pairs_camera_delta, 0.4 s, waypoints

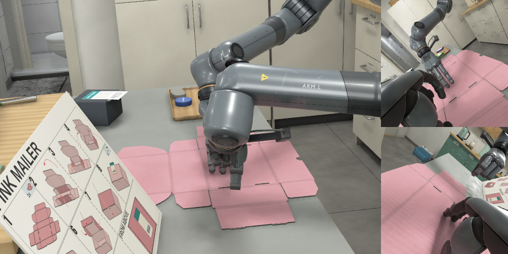R 79 71 1312, 6 95 30, 6 30 -95, 96, tips 17 -17 119, 29 106 123, 6 109 124, -18 107 121. L 81 90 1074, 7 83 56, 8 55 -83, 25, tips 17 -18 107, 27 -75 109, 6 -44 75, -13 -40 66. Base. Camera 1321, -7 -94 -35

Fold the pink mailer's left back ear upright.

R: position x=+2 y=+9 z=+7 rotation rx=+2.1 ry=-0.2 rz=-0.8 thumb thumb_x=-1 thumb_y=+0 thumb_z=+0 index index_x=+0 index_y=+0 index_z=+0 middle middle_x=+0 middle_y=-4 middle_z=+2 ring ring_x=+0 ring_y=+0 ring_z=+0 | L: position x=-64 y=+23 z=+35 rotation rx=-6.7 ry=+0.7 rz=+0.0 grip=+1 thumb thumb_x=+0 thumb_y=+0 thumb_z=+0 index index_x=+0 index_y=-1 index_z=+0 middle middle_x=+0 middle_y=+0 middle_z=+0 ring ring_x=+0 ring_y=+0 ring_z=-1 | base forward=+0 left=+0 turn_left=+0.0
